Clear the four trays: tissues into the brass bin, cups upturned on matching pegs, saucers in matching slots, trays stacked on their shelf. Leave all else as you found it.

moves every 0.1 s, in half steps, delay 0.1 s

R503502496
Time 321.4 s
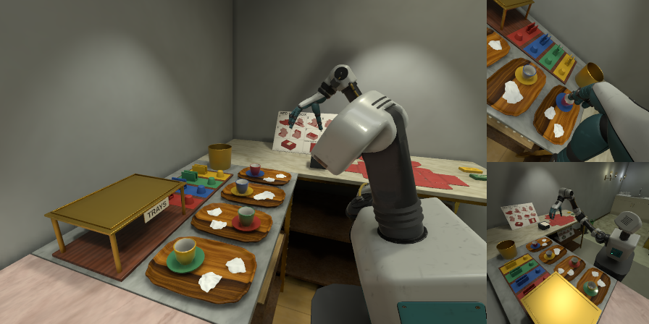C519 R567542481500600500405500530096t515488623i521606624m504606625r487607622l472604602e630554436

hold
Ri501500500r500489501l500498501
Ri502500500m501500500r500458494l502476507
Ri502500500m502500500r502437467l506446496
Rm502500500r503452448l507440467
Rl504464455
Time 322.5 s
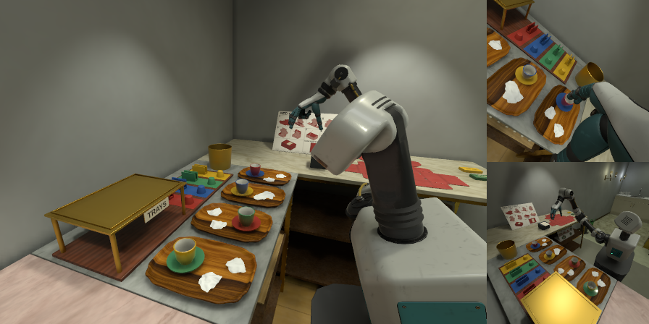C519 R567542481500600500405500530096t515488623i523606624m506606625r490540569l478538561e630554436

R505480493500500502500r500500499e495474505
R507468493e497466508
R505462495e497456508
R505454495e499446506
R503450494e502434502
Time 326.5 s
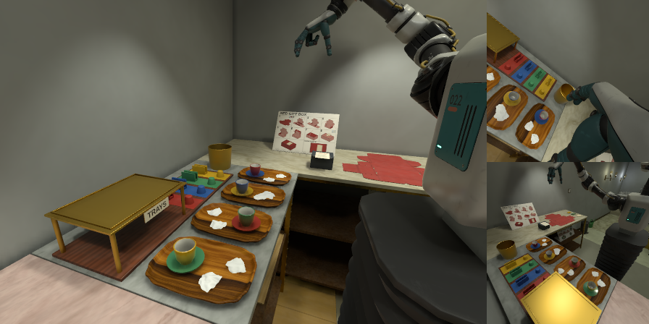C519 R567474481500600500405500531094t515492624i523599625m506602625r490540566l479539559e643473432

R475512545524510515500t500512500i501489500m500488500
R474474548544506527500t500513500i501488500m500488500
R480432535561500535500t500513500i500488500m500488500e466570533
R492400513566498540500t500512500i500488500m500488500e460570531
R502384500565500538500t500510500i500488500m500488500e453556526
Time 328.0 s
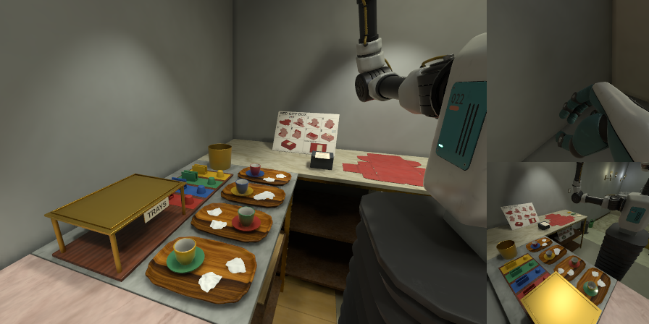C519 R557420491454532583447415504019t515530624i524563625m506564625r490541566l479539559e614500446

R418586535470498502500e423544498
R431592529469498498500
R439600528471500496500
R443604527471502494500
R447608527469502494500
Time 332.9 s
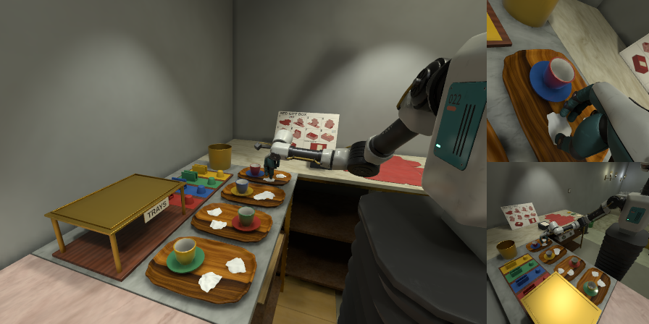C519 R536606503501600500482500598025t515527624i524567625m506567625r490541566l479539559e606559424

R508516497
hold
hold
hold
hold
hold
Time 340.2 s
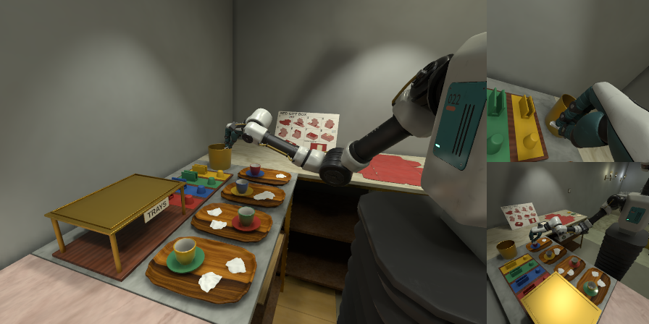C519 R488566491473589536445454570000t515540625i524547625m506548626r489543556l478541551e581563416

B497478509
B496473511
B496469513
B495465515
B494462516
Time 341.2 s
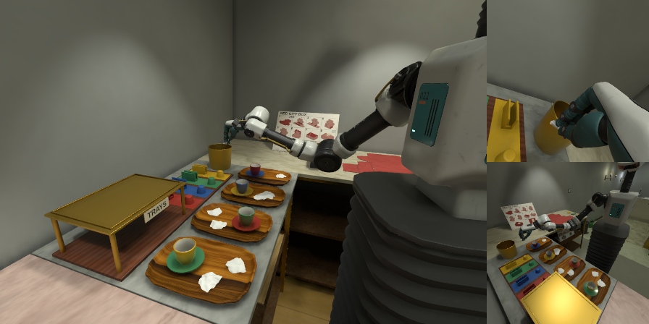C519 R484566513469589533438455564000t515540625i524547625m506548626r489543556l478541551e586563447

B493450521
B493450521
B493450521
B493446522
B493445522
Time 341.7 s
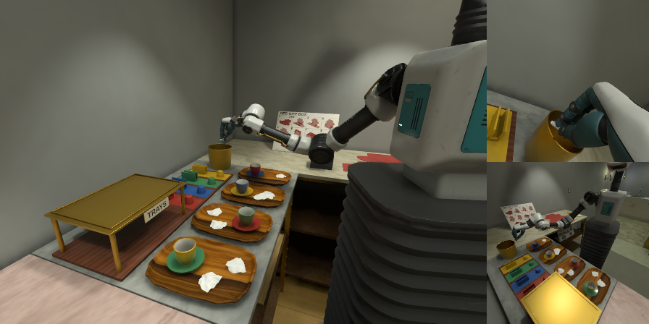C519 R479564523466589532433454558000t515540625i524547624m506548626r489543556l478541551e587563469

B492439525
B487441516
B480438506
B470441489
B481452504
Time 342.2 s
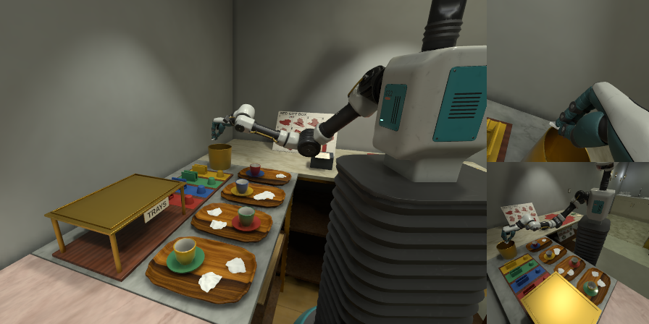C519 R470567538464589527428455553000t515540625i524547624m506548626r489543556l478541551e581561489

B490458514
R519496508 B497464518
R512504513 B500471513
R506506513 B501479508
B501486505
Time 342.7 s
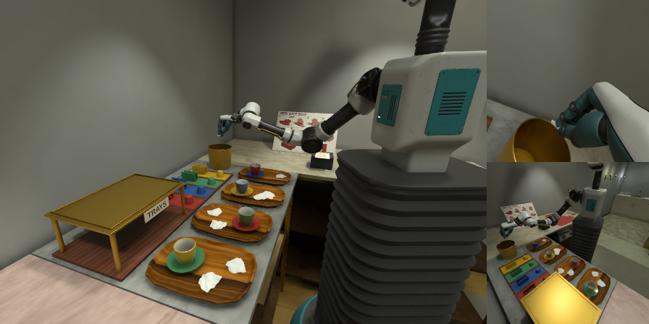C519 R474564547462589527427454550000t515541625i524547625m506548626r489543556l478541551e588562506

B502495501
hold
hold
hold
R509498505
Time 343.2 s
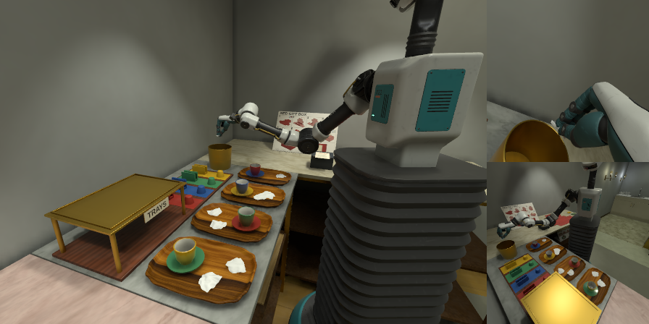C519 R472565549463589526426454550000t515541625i524547625m506548626r489543556l478541551e584563507

hold
hold
hold
hold
hold
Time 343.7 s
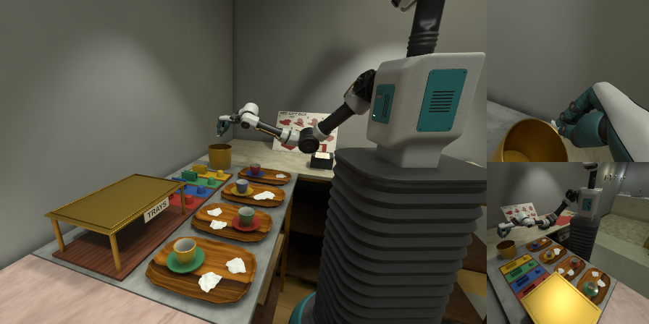C519 R472566551463589526426455550000t515541625i524547625m506548626r489543556l478541551e584563507

hold
R506498497
hold
hold
hold
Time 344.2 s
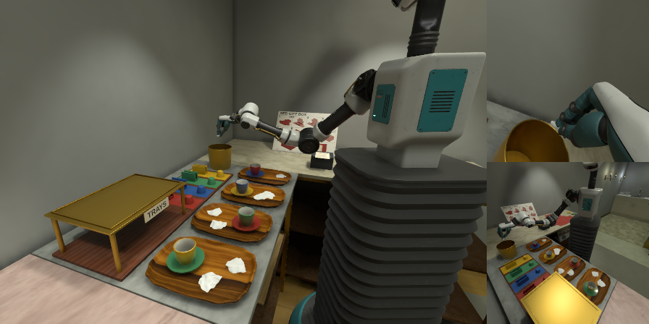C519 R472566550463589526426455550000t515541625i524547625m506548626r489543556l478541551e584563507

hold
hold
hold
hold
hold
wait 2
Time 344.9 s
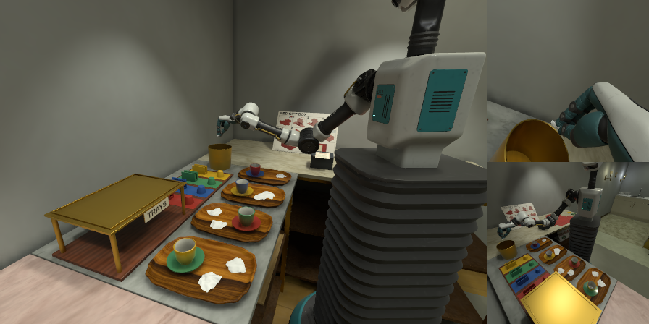C519 R472566550463589526426455550000t515541625i524547625m506548626r489543556l478541551e584563507

hold
hold
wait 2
R506502499
R506530501
R508560501
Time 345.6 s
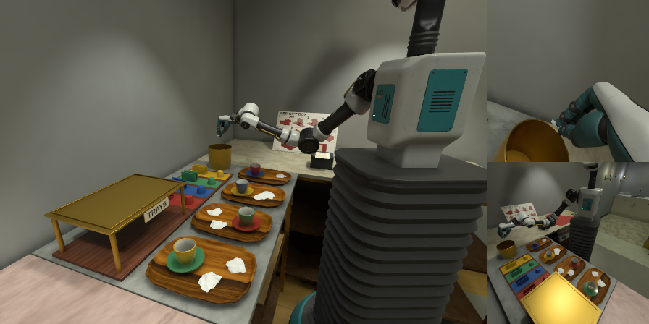C519 R472566550463589526426454550000t515541625i524547625m506548626r489543556l478541551e584563507

R508570501
R506562499
R504544500
R504528498
R506512499
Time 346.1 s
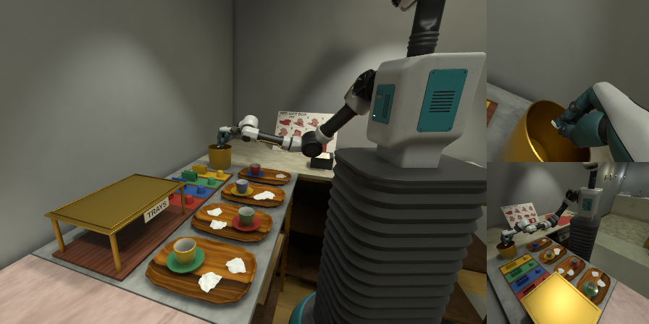C519 R472581550463589526426455550000t515541625i524547625m506548626r489543556l478541551e587566504

R506504499
hold
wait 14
R506496499
Rt505533482i494487493m498485490r500499501l500500501
R504496500t502512494i499503500m500500496r500498504l501499504
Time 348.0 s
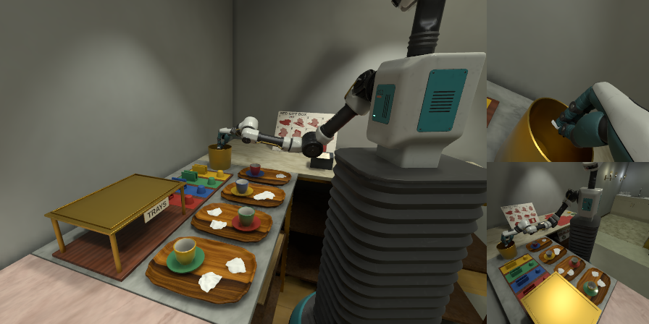C519 R472582550463589526426455550000t515541625i524547625m506548626r489543556l478541551e587567504

R504496500t500492499i499514501m500513499r500499506l501498507
Rt500487500i499514501m500515500r500498508l500499504
Rt499483501i499514499m500515501
Rt499492501i499507500m500506501l500500502
Ri499502500
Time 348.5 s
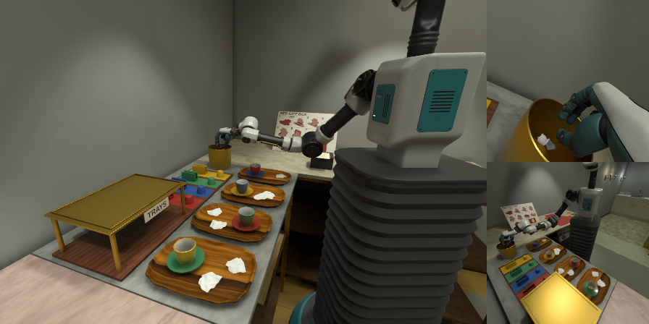C519 R472582550463589526426455550017t515531624i524562625m506564625r490540565l478540557e587567504

Rt500501500m500498500
Ri500499500m500499500
Rt500501500
R506494499
R506486499
R510474497
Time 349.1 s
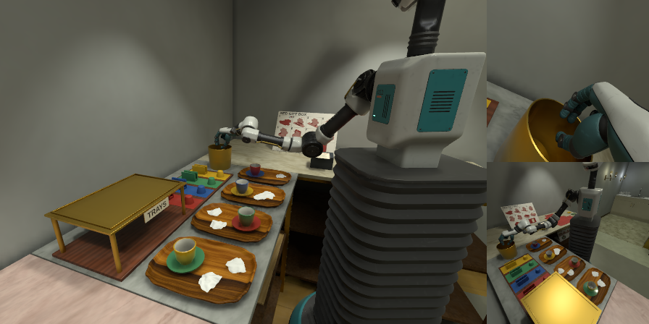C519 R473582550463589526426455550020t515529624i523564625m506565625r490540566l478540559e587567504

R519464492498504498500
R538464485496508497500
R567482471491512493500
R592500460487516492500
R607512454487520490500
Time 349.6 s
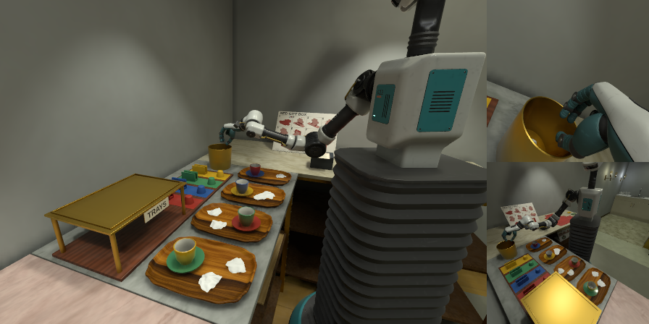C519 R482576546467591524428459556020t515529624i523564625m506565625r490540566l478540559e592568506

R611516454486520488500
R611520454486520486500
R609520454484520486500
R609520454484522488500
R611520454486522488500
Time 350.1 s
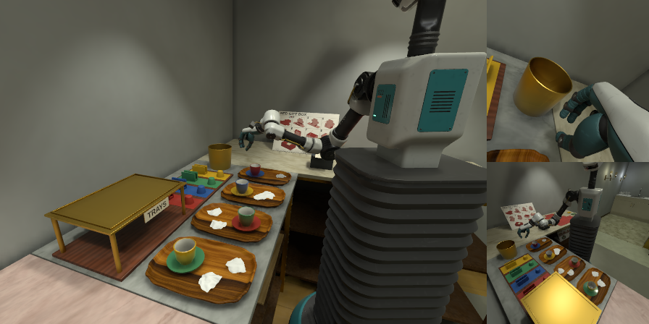C519 R509580534480596517436474572020t515529624i523564625m506565625r490540566l478540559e610572509

R611522454486520486500
R611524454484520486500
R609528456484520488500
R605532456486520488500
R600538459486518488500
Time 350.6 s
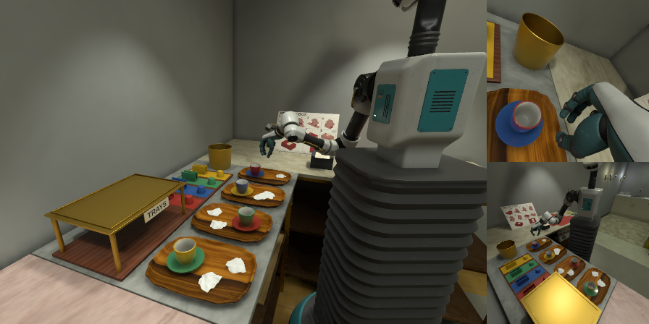C519 R536586523492599508448489585020t515529624i523564625m506565625r490540566l478540559e627574509

R588540463489516489500
R567534473491512491500
R544522482495508495500
R521510493498504496500
hold
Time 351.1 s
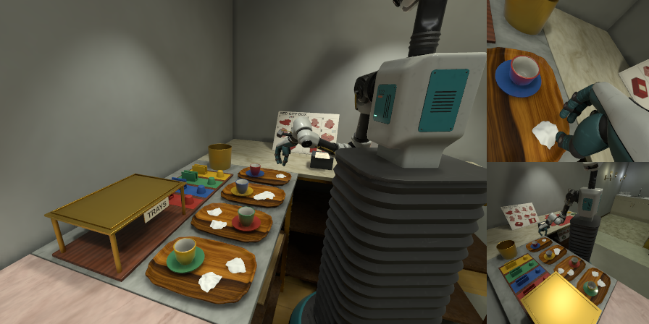C519 R553594515499600501457499590020t515529624i523564625m506565625r490540566l478540559e641576502

hold
hold
R502522498t500497500i500502500m500502500
R500544496
R500562496
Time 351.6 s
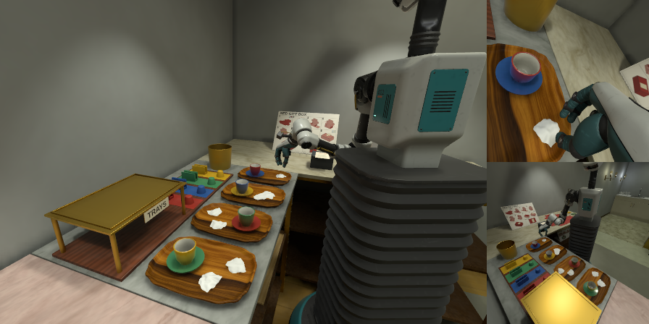C519 R552597515500600500457500590023t515528624i523565625m506566625r490540566l478540559e641577500

R500564498
R502554500
R504532500
R504514500
hold
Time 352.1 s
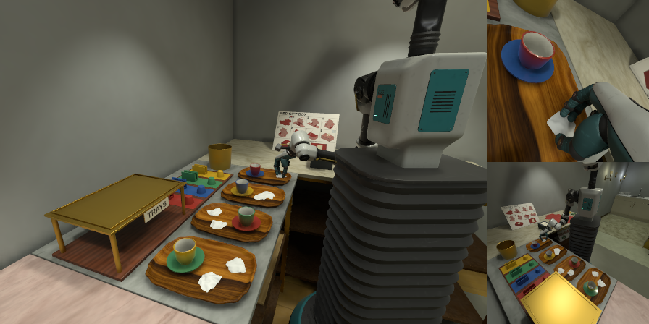C519 R552609515500600500457500590025t515527624i523566625m506567625r490540566l478540559e644579493

hold
R502502500t500505500i500496500m500495500l501499501
R502504500
Ri500495500m500495500
Rt501505500i500495500m500495500
Rt501505500i500495500m500495500
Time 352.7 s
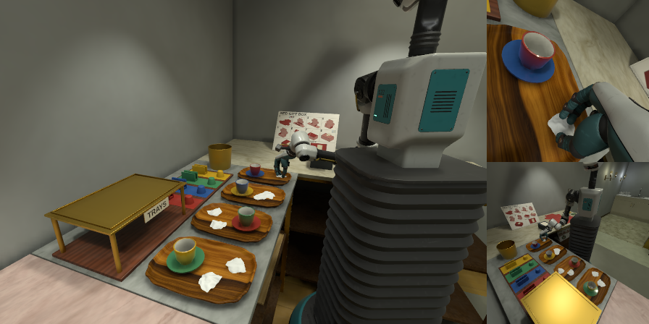C519 R552609515500600500457500590018t514529624i523562625m506562625r490540566l479539560e644579492

Rt501506500i500495500m500495500
Rt501507500i500495500m500495500
Rt501508499i500495500m500495500
Rt501510499i500495500m500495500
Rt501510499i500494500m500495500
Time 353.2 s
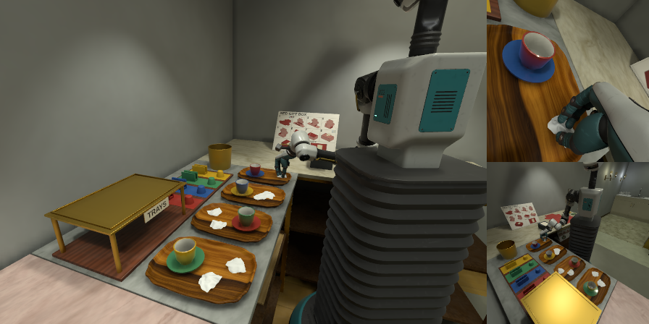C519 R552609515500600500457500590008t514531626i524554626m506554625r490540566l479539560e644579493

Rt501509499i500494499m500495500
Rt501509499m500496500
Rt500509499
Rt501512497i499497499m499495498
Rt503528488i496489495m498487492r500501498l500501498
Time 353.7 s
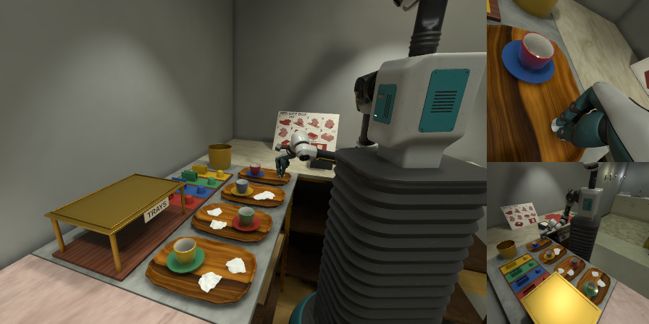C519 R552609515500600500457500590000t515537626i524548625m507549626r490540566l479539560e644579493

Rt505542477i493482491m497480487r500500497l501500497
Rt507546473i492480489m497479485l501500497
Rm497479486r500500497l501501497
Rt507544474i492482490r500500497l501501498
Rr500500497l500500498
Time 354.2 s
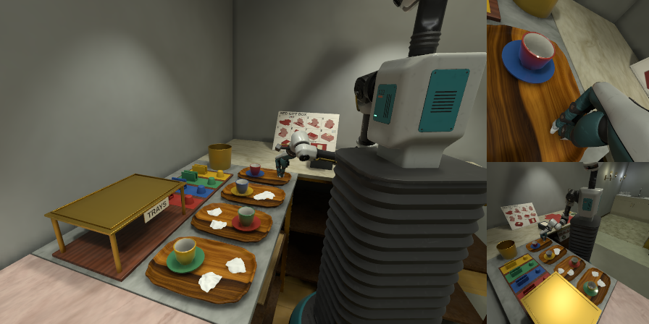C519 R552609515500600500457500590000t514540625i524546624m506548626r490540562l479539556e644579493

Rr500501497l500500498
Ri492482490l500500498
Rr500501497l500501498
Rr500501498l500501498
hold
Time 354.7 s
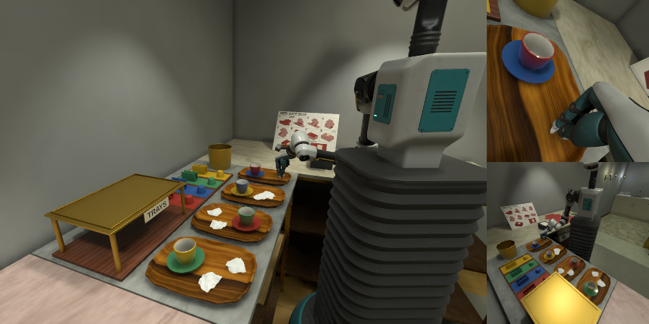C519 R552609515500600500457500590000t514540625i524546624m506548626r490541558l478540553e644579493

Rr500501499l500501499
Rr500501499
Rr500501499
Rr500501499
hold
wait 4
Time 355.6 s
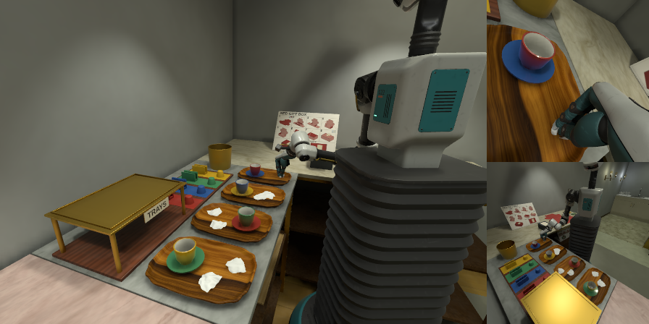C519 R552609515500600500457500590000t515540625i524547625m506548626r490543556l478542551e644579493

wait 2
R504494500
R504478500
R502452500500500502500
R498428500
R484420504503496506500
R467418508505492509500
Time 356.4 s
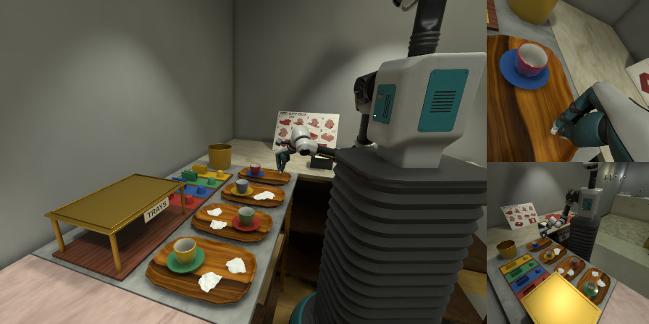C519 R552601515500600500457500590000t515540625i524547625m506548626r490543556l478542551e642578496

R445424513510490515500
R428428517513488521500
R422434518513486523500
R418432520513484523500
R416442525513484521500
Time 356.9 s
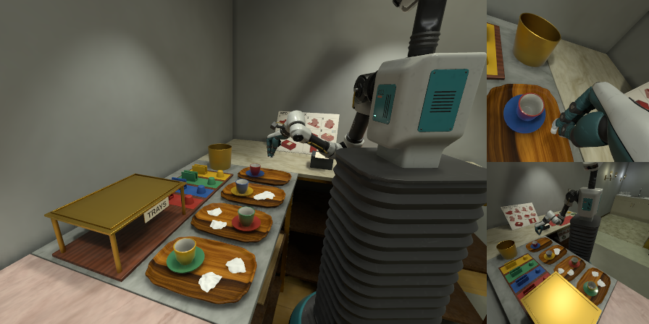C519 R536582518486599507450487585000t514540625i524547624m506548626r490543556l478542551e628577503

R413452529512484519500
R410470536512484515500
R406482540513482508500
R403492546515482506500
R404496550515484504500
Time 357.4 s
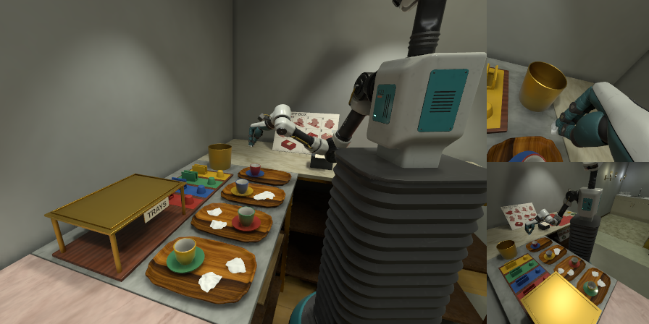C519 R512572527472595514441471575000t514540625i524547624m506548626r490543556l478542551e613574507

R406502552515484504500
R408504554515482504500
R410504558517482504500
R413504559517482504500
R422510554515484504500
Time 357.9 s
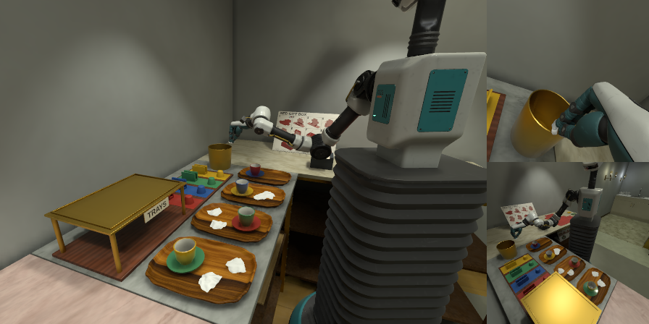C519 R487572541467592521431461561000t514541625i524547625m506549626r490543556l478542551e596569507

R437516544513486504500
R465534527508492503500
R487548510
R502548500
R506532497
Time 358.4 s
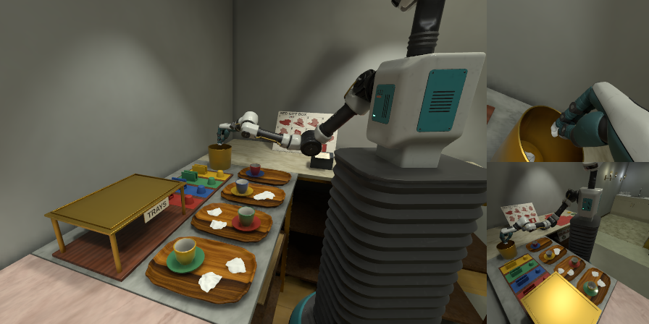C519 R472578551463589526426455551000t515541625i524547625m506549626r490543556l478542551e586566505

R506514499
hold
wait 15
Rt506541476i493482491m497479486
Rt504529485i496491495m499488491r500499502l500499501
Rt501505496i500506500m500505497r500499503l501498506
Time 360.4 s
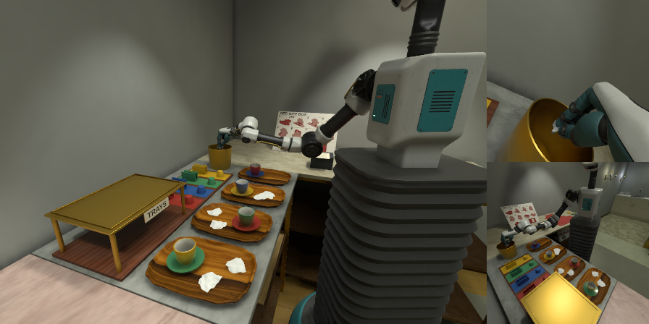C519 R472582550463589526427455551000t515541625i524547625m506549626r490543556l478542551e587567504

R506496499t501490500i501515501m501515500r500499506l500499505
Rt501486500i501517501m501515500r500499505l500499504
Rt500485501i499513500m501512500
Rt500494500i499505500m500504500r500500502l501500502
Ri499500500m500500501r500500502
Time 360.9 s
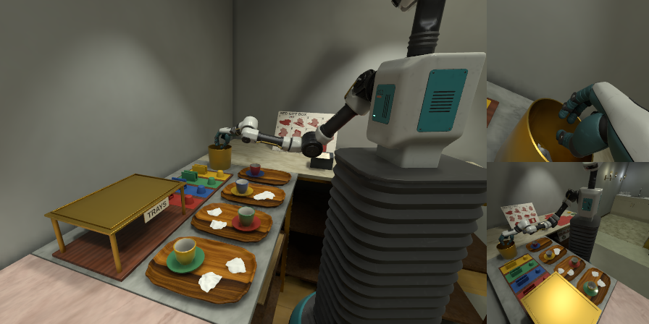C519 R472582550463589526427455551020t515530624i525564625m506565625r490541562l478540557e587567504

Rt500501500l500500502
Rm500499500r500500502l500500501
hold
Rl501499501
R504494500r500499501
R504486500
R505474495500498500500
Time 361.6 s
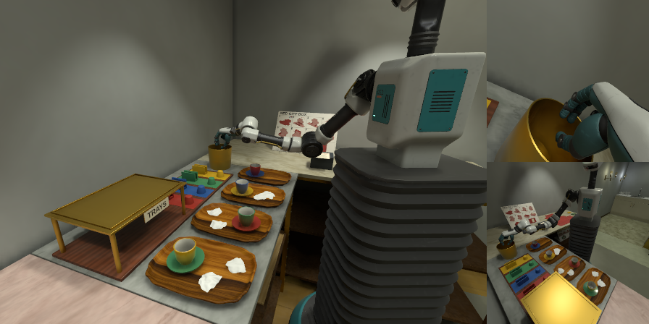C519 R472582551463589526427455551020t515529624i524564625m506565625r490541566l479539560e587567504

R508464487502492498500
R514464470501482496500
R525480440503466490500
R534498417504452483500
R540508404504446481500
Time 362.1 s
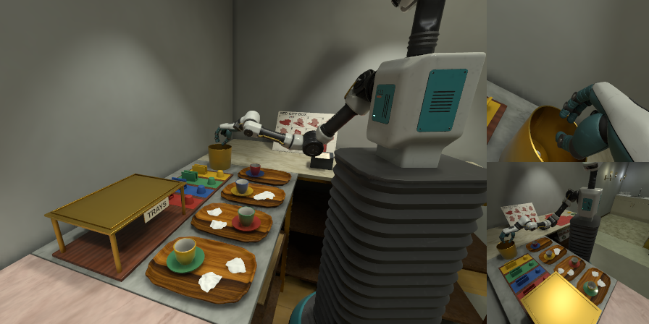C519 R474576544463590522419457540020t515529624i524564625m506565625r490540566l479539560e590567506

R546514399502444482500
R548516399502446482500
R550516399502448484500
R552518399502450484500
R554520400502452484500
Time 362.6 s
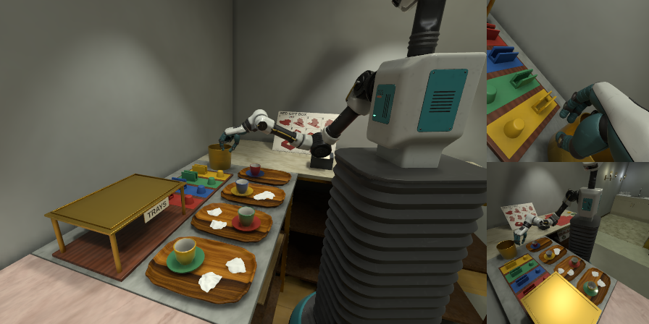C519 R485579519471595509404471497020t515529624i524564625m506565625r490540566l479539560e600569509

R558520402502454484500
R561520406502456484500
R561520408502456486500
R563520405500456486500
R565522407500458486500
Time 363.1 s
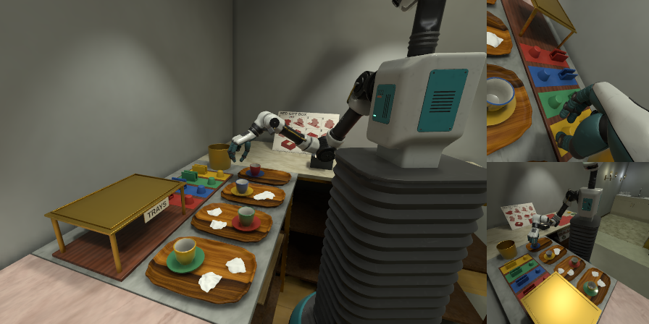C519 R499585495481598503410484459020t515529624i524564625m506565625r490540566l479539560e605573505

R569524407502458484500
R571524410502460486500
R572524414502462486500
R570524419502462486500
R564520429500466488500
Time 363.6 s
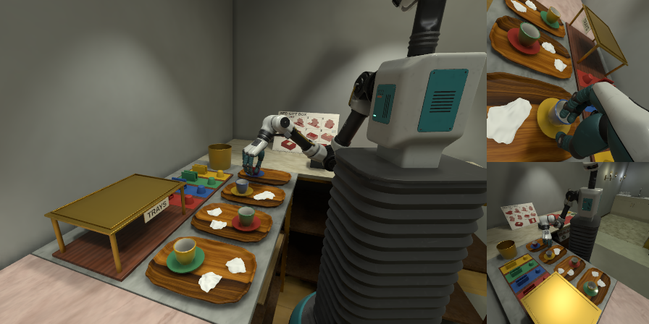C519 R516591472493600500429495430020t515529624i524564625m506565625r490540566l479539560e608580491

R548516448501476490500
R530510468501486494500
R514504484
hold
hold
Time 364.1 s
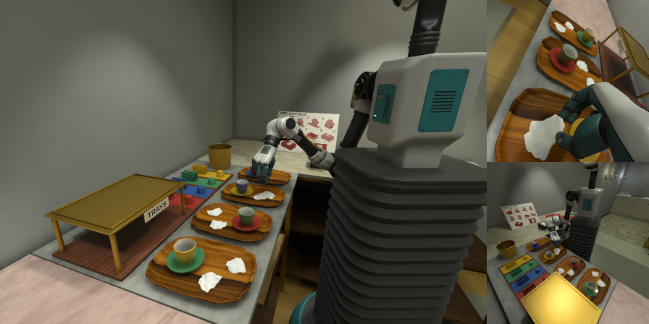C519 R527594461500600501443500418020t515529624i524564625m506565625r490540566l479539560e610584476

hold
hold
hold
R502502498
hold
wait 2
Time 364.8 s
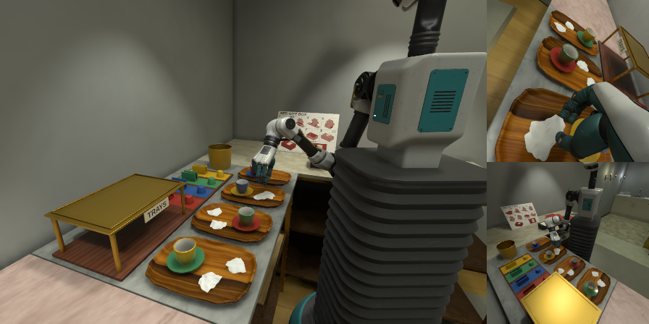C519 R527594461500600500443500418020t515529624i524564625m506565625r490540566l479539560e610584476

R506522501t500498501i500502500m500502500
R506546503
R506562503t500498500
R504564501
R506550499
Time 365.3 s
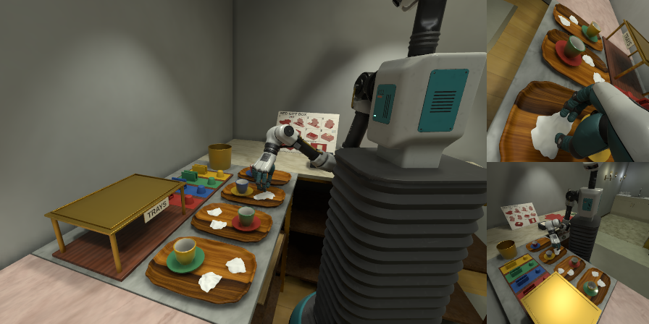C519 R527604461500600500443500418024t515527624i524566625m506567625r490540566l479539560e613585476

R504532500
R504514500
hold
hold
R502504498t500505500i500495500m500495500
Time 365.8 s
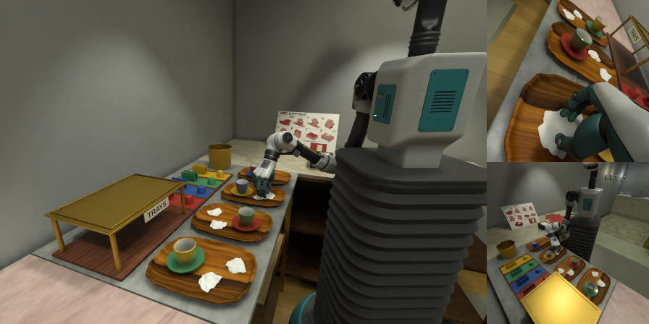C519 R527609462500600500443500418025t515527624i524566625m506566625r490540566l479539560e616585476

hold
Ri500495500m500495500
R504506500t500505500i500495500m500495500
Ri500495500m500495500
Rt500505500i500495500m500495500
